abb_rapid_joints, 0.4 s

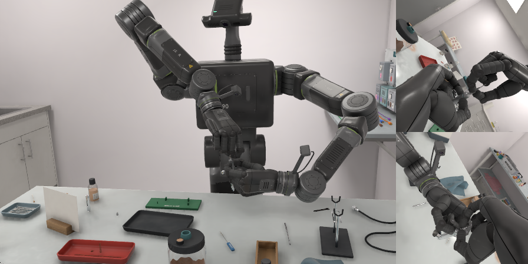R joints 138 17 -142 116 74 -23 79, 446 -35 192, 1 3 -100, 87 50 3, 0, tips 18 36 106, 20 54 108, 6 45 62, -10 43 56, -22 41 51. L joints 78 27 -114 75 -147 -58 -38, 436 -41 176, -65 -73 21, -74 67 2, 0, tips 18 -36 106, 19 -55 108, 7 -45 62, -11 -43 55, -23 -42 51. Torso joints 370. Base. Camera 1378 -71 502, -97 -5 -24, -4 100 -4
T_ROB_R: MoveAbsJ [138.3,16.7,-141.8,116.1,74.1,-22.9,78.9], vmax, fine, tool0;
T_ROB_R: g_MoveTo 0.0;
T_ROB_R: Set_thumb [18.0,36.4,105.6];
T_ROB_R: Set_index [20.4,53.9,107.8];
T_ROB_R: Set_middle [6.3,44.7,62.4];
T_ROB_R: Set_ring [-9.7,43.2,55.7];
T_ROB_R: Set_little [-21.7,41.3,51.0];
T_ROB_L: MoveAbsJ [78.2,27.3,-113.9,74.9,-146.7,-57.5,-37.6], vmax, fine, tool0;
T_ROB_L: g_MoveTo 0.0;
T_ROB_L: Set_thumb [18.4,-35.8,105.9];
T_ROB_L: Set_index [18.9,-55.3,107.8];
T_ROB_L: Set_middle [6.6,-45.4,62.4];
T_ROB_L: Set_ring [-10.6,-43.3,55.3];
T_ROB_L: Set_little [-22.5,-42.4,50.9];
Set_torso [369.7];
Set_base [0.0,0.0,0.0];

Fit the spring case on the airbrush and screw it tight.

T_ROB_R: MoveAbsJ [130.6,15.2,-127.4,116.1,73.8,-57.3,106.2], vmax, fine, tool0;
T_ROB_R: Set_thumb [18.3,41.8,102.9];
T_ROB_R: Set_index [20.4,46.7,103.6];
T_ROB_R: Set_middle [6.3,44.2,62.7];
T_ROB_R: Set_ring [-9.9,42.6,55.9];
T_ROB_R: Set_little [-21.2,40.9,51.3];
T_ROB_L: MoveAbsJ [78.2,27.4,-113.9,75.1,-146.7,-57.5,-37.6], vmax, fine, tool0;
T_ROB_L: Set_thumb [20.0,-54.9,94.9];
T_ROB_L: Set_index [23.9,-34.9,89.8];
T_ROB_L: Set_middle [6.6,-45.4,61.9];
T_ROB_L: Set_ring [-10.8,-43.5,54.9];
T_ROB_L: Set_little [-21.6,-42.1,50.2];
